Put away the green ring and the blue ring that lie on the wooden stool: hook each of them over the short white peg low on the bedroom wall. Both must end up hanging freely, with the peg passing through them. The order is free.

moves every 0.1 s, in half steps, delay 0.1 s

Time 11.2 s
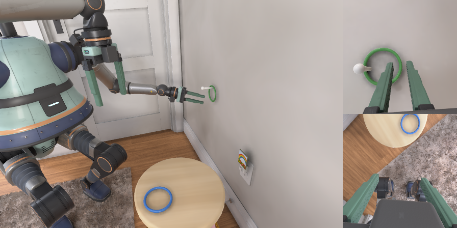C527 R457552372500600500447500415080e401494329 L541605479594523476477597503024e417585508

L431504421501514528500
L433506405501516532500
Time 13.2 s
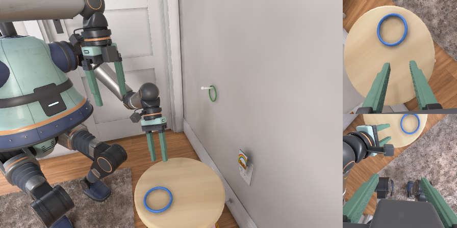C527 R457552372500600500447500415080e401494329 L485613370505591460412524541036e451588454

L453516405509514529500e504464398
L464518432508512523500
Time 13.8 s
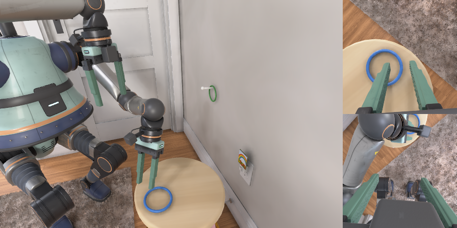C527 R457552372500600500447500415080e401494329 L475618352481593468414500552036e453579432

hold
L500500500
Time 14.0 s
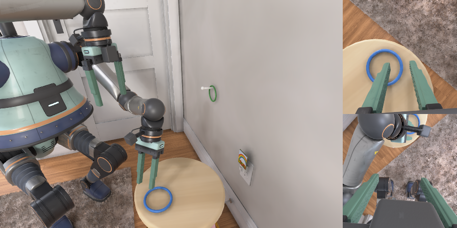C527 R457552372500600500447500415080e401494329 L475618352481593468414500552036e453579431

L500504500
L500524500
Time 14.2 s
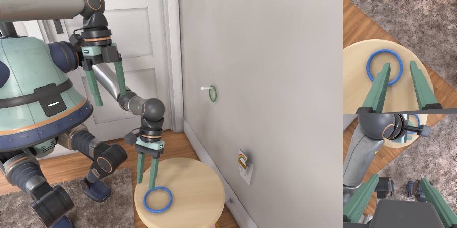C527 R457552372500600500447500415080e401494329 L475618352481593468414500552036e453578431

L500542500
L500542500
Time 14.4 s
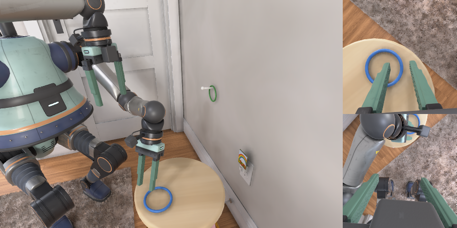C527 R457552372500600500447500415080e401494329 L475621352481593468414500551036e453579432

L500532498
L498522498
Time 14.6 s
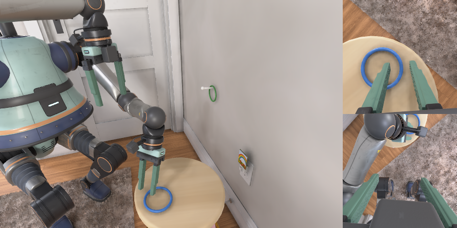C527 R457552372500600500447500415080e401494329 L475625352481593468414500551036e452580432

L498516500500500500464
L500510500
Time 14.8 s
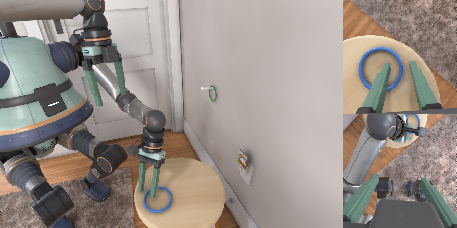C527 R457552372500600500447500415080e401494329 L475628351481593468414500551036e451580432

L500508500
hold
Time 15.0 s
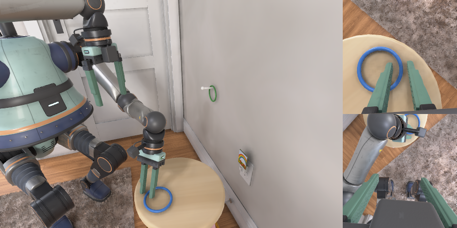C527 R457552372500600500447500415080e401494329 L475629352481593468414500551022e451580432

hold
hold
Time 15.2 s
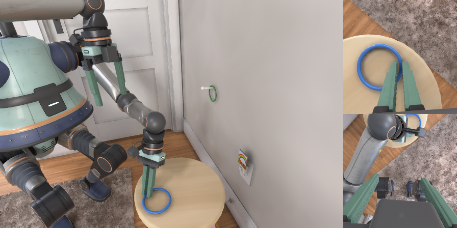C527 R457552372500600500447500415080e401494329 L475629352481593468414500552007e451581432

hold
hold
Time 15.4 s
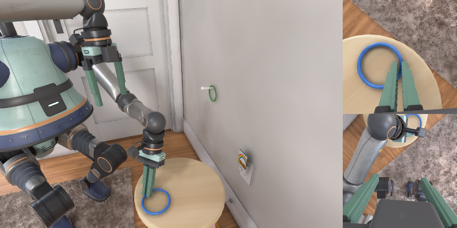C527 R457552372500600500447500415080e401494329 L475629351481593468414500552006e451581432

hold
L503482506498500498500
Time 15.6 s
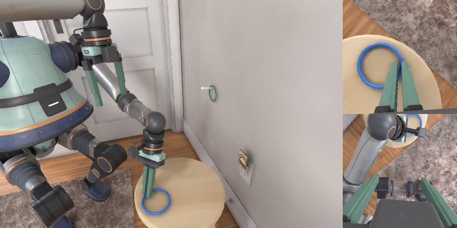C527 R457552372500600500447500415080e401494329 L475629351481593468414500552006e451581432

L509462515497498494500e502508520
L521446538489492485500e499522550
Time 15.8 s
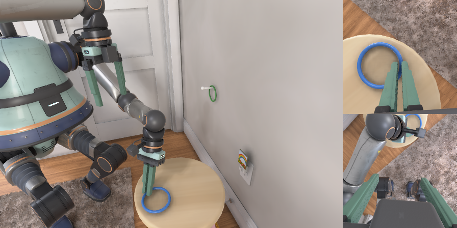C527 R457552372500600500447500415080e401494329 L476625353483593466414503551006e452581434

L532442561484488478500e499532580
L541448580482486474500e497532598
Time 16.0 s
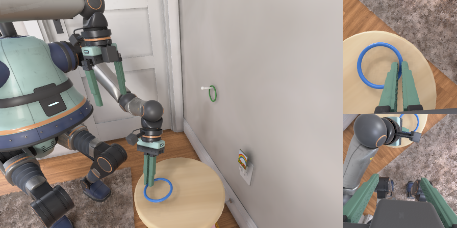C527 R457552372500600500447500415080e401494329 L478620357490592462413510548006e451583438

L542460588485486472500e490528604
L543468594485486472500e484522607
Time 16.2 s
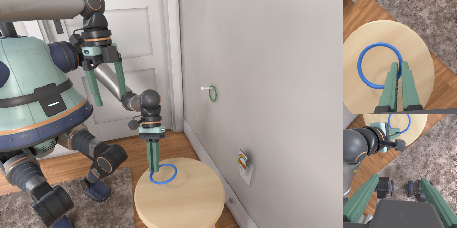C527 R457552372500600500447500415080e401494329 L483615366502590456412522542006e451587448

L543472596485486472500e478516610
L543476598486486473500e472508608
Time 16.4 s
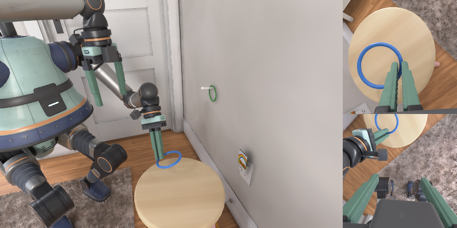C527 R457552372500600500447500415080e401494329 L488611377513586451413534536006e449589460

L545480601486484473500e464500607
L543484598488486475500e458494605
